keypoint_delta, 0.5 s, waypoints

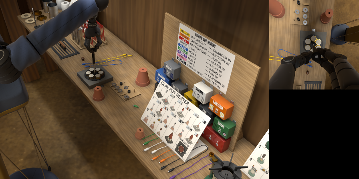R -274 1187 1906, -2 100 -9, -83 -7 -56, 2, tips 0 -12 175, 15 14 178, -15 10 177. Base. Camera 1439, 1 63 78, 100 -1 0

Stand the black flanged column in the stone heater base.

R500591499497499500505499505t500515492i500482492m500490496 B500500500
